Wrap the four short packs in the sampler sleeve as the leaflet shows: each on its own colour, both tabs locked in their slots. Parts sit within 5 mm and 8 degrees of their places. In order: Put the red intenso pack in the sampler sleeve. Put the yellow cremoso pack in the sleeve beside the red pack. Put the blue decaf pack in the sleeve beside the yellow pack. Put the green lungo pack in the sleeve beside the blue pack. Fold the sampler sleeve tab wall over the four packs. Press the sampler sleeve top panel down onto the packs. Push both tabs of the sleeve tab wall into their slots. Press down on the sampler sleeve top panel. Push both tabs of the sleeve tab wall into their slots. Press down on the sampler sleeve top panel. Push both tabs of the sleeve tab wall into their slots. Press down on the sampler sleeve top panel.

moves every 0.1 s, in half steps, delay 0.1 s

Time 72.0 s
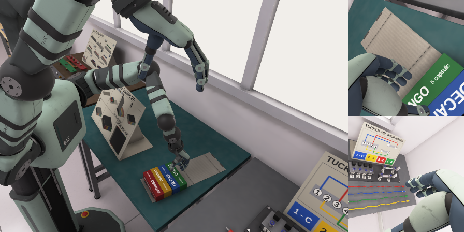C536 R501542335500600500599500486081t513490603i518589604m503590605r489590602e431553348 L515687414476596486416473453044t513489605i518432606m504432605r489432602e478591453

L498486500
hold
hold
hold
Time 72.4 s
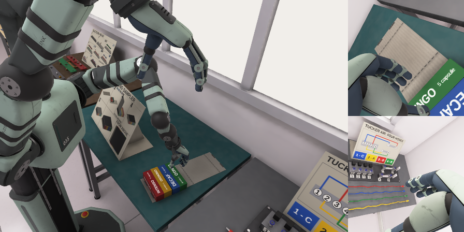C536 R501542335500600500599500486081t513490603i518589604m503590605r489590602e431553348 L515686414479597488415475453044t513489605i518432606m504432605r489432602e478590452

hold
L494498499
hold
hold
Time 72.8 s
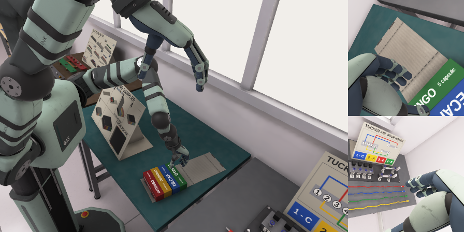C536 R501542335501600500599500486081t513490603i518589604m503590605r489590602e431553348 L514686414479597488415475453044t513489605i518432606m504432605r489432602e478590452

hold
B501500500
B507498500
B519494500
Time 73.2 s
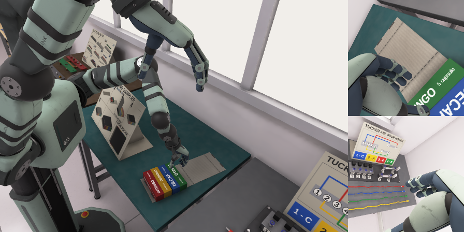C536 R502542335501600500599499486081t513490603i518589604m503590605r489590602e432553348 L515685414479597488415476453044t513489605i518432606m504432605r489432602e479590452

B530491500
B535490500
B532491499
B523493499
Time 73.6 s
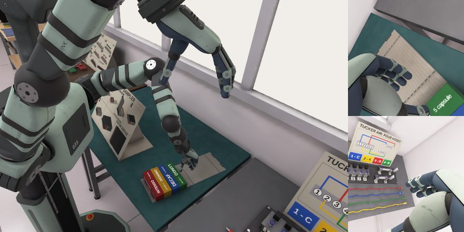C536 R516543328500600500599500486081t513490603i518589604m503590605r489590602e445554342 L529687408478597488415475453044t513489605i518432606m504432605r489432602e491591446

hold
L481490508
hold
hold
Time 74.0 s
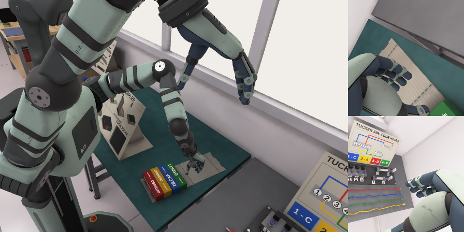C536 R515541328501600500599499486081t513490603i518589604m503590605r489590602e445553342 L529685407479597488415476453044t513489605i518432606m504432605r489432602e493590445

hold
hold
L504502497502500500500
hold
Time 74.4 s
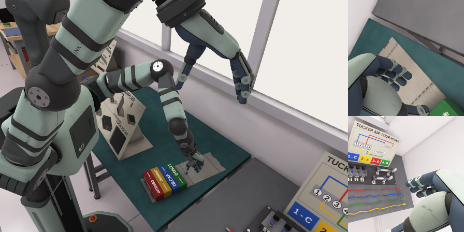C536 R518543327500600500599500486081t513490603i518589604m503590605r489590602e447554341 L530686407478597488415475453044t513489605i518432606m504432605r489432602e493590445

hold
hold
hold
Lt500501500i500499500m500502499
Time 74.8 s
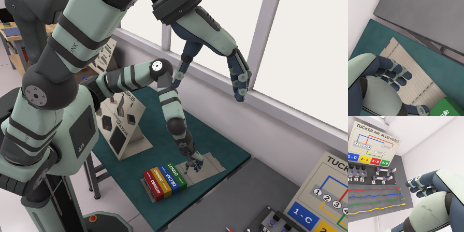C536 R516542328501600500599499486081t513490603i518589604m503590605r489590602e446553341 L529685407479597488415476453044t513489605i518432606m504432605r489432602e493590444

Lt500507501i499493501m500513494r500507498
Lt500514500i497485500m500525481r501523488
Lt500519499i495485499m501527466r502534467
Lt500516498i496486497m502518465r502527461
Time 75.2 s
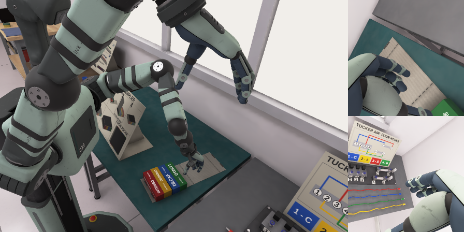C536 R517542327500600500599500486081t513490603i518589604m503590605r489590602e446553341 L530686407479597489415476453051t513501605i515419606m504456587r490455590e493590444

Lm502507479r501512467
Lm500502492
Lm500501496
Lr500499497
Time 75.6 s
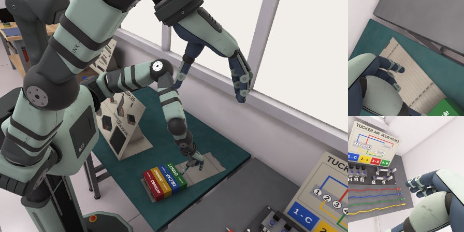C536 R517542328500600500599500486081t513490603i518589604m503590605r489590602e446553341 L530686407479597488415476453061t513511603i513411604m505464565r491467557e493590444

hold
hold
hold
hold
hold
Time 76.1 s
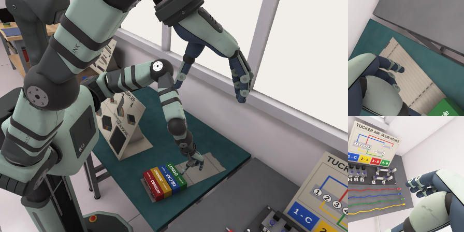C536 R517542328500600500599500486081t513490603i518589604m503590605r489590602e446553341 L530686407479597488415476453061t513511603i513411604m505464563r491466555e493590444

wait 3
R494528511502488500500t500502501i500498501m500498500r500498500 L516506521t500494501i500507501
R490560522502474500500t500505501i500495501m500495500r500495500 L539516544498500502500t500491500i500511497
R482588534500464500500t500508501i500492501m500492500r500492500 L557524566t500488496i500513493
R480600543498458500500t500510500i500490500m500490500r500490500 L568526579496500503500t500488490i500512488
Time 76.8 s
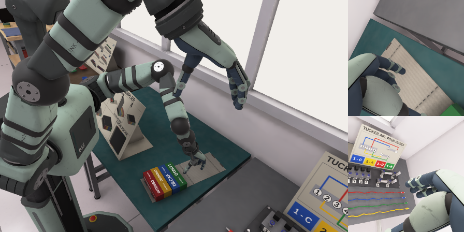C536 R516550330500600501600500497080t513493604i518585605m503587605r490586602e435548339 L535688412478597488415475453049t513504604i513421603m505464563r491466555e494593449

R480608543498454500500t500511500i500490500m500489500r500489500 L575530584497500505500t500489488i500510490
R482608542498452500500t500511500i500490500m500488500r500489500 L579530583t500490490i499504494
R483606542500452500500t500511500i500489500m500488500r500489500 L576530581498500502500t500496495i500504498
R484608544502454500500t500511500i500489500m500488500r500489500 L572530582498500502500t500497498
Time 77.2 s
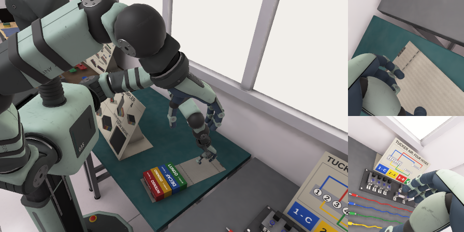C536 R512572339500600500595500530055t513506604i518573605m503573605r490573602e425550318 L551694429475596486416471453030t513490592i513432592m505464563r491466555e496601455

R480608545502454500500t500511500i500489500m500489500r500488500 L560524570498500502500t500498499i500501499
R480606545500454500500t500503500i500498500m500499500r500494500e525548428 L544516551t500495499i500503499m500500499r500500499
R480606543500454500500t501512498i500493499m500497499r500495500 L522508528t500498500i500501500r501500500
R481608540502454500500t500499500i500498500m500498500r500499500 L506502511t500498500i500502500
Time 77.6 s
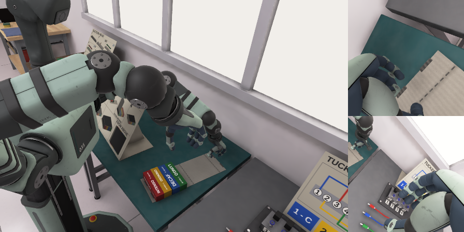C536 R509595348500600500581500559035t513515604i518563605m503564605r490562602e428559302 L563699442473595485417469454025t513487590i513434591m505464562r491466555e498608455

R481608540502452502500t500502500i500496500m500495500r500498500 Lt500501500i500500501r500500501
R482606542500452502500t500504500i500497500m500499500
R482606542500454500500t501517496i500491498m500496499
R482606544500454500500t500501500i500501500m500499500 Lm500500501
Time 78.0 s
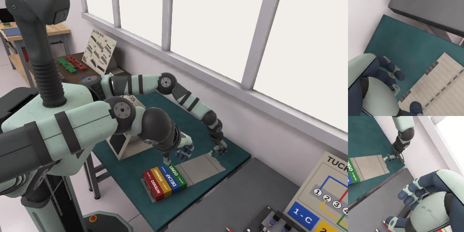C536 R506620357500600500553500585022t513523604i518557605m503560605r490560602e435566297 L563699442473595485417470454025t513487590i513435592m505464562r492466556e498608455

R482606542502454500500i500503501
R482608542502454500500i500505501
R482608542500454500500
R482606542500454500500
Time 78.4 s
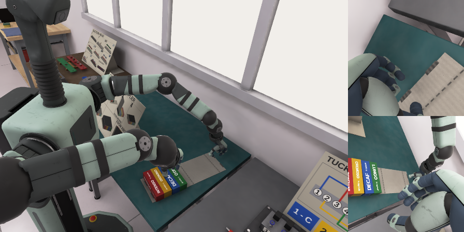C536 R503640365500600500526500597026t513521604i518559605m503559605r490560602e447573299 L563699442474595485417470454025t513487590i513435592m505464563r491466556e498608455

R483604542500454500500
R483606542500454500500
R483608542502454500500
R481608540502454500500
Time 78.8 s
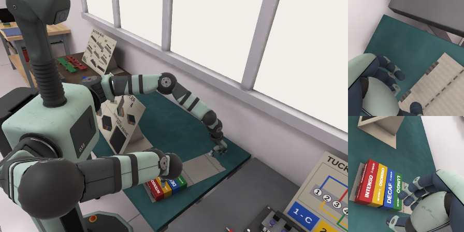C536 R500662374500600500493500600027t513520604i518559605m503559605r490560602e462580308 L563699442474595485417470454025t513487590i513435592m505464563r491466556e498608455

R481606540500456500500
R483602540500456498500
R484588536500462498500e550558560
R487570529502468500500
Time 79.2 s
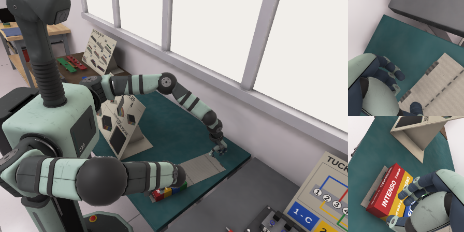C536 R497684382500600500461500592027t513520604i518559605m503559605r490560602e475592321 L563699442474595485417470454025t513487590i513435592m505464563r491466556e498608455

R491540516502482500500
hold
hold
hold
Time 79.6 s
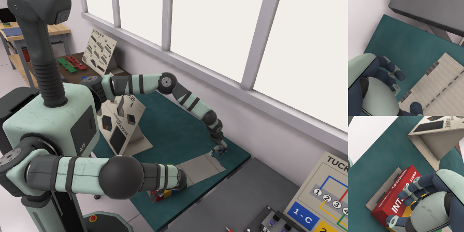C536 R496691385500600500451500587027t513520604i518559605m503559605r490560602e477596324 L563699442473595485417470454025t513487590i513435592m505464563r491466556e498608455

hold
hold
hold
R498498498
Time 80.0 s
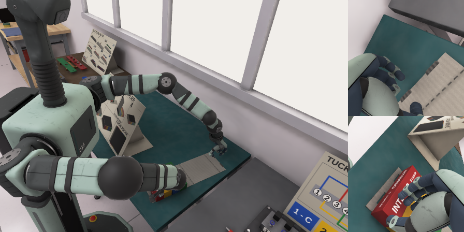C536 R496691385500600500451500587027t513520604i518559605m503559605r490560602e477596324 L563699442473595485417470454025t513487590i513435592m505464563r491466556e498608455

hold
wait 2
R502510498 L498518498
R506520497 L499538496
R504524497 L499540496
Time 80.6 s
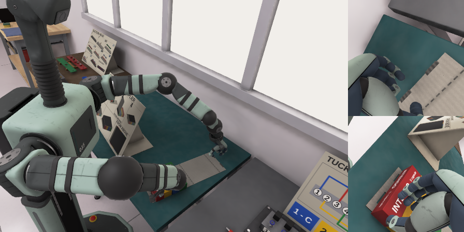C536 R497693385500600500451500587027t513520604i518559605m503559605r490560602e478597325 L563702442473595485417470454025t513487590i513435592m505464563r491466556e498612454

R502520498 L498528498500500500500
R498514498 L496516501
R496510499 L494508499
R498510498 L491506498i500499500
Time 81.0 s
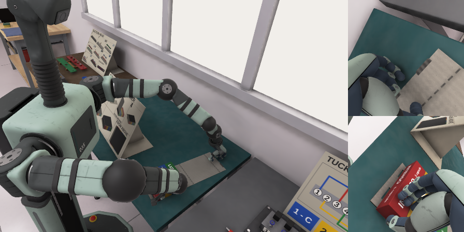C536 R497696385500600501451499587026t513520604i517558605m503558605r490560602e479599325 L564707442474595485417470454025t513487590i513435591m505464563r491466556e498615453

L489506494
Rm500502501 L486506492
Ri500502501 L486504492
L489502496
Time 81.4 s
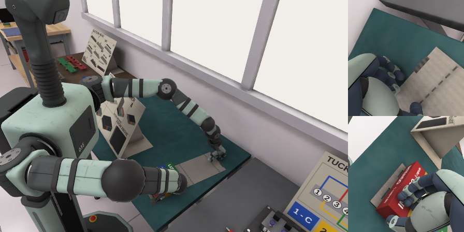C536 R497696385500600501451499587025t513520604i518558605m504558605r490560602e479599325 L562707441474596485417470453025t513487590i513434591m505464563r491466556e498614453

Ri500503501m500503501 L492498500
L494492499
Ri500503501 L496486499
L498478498
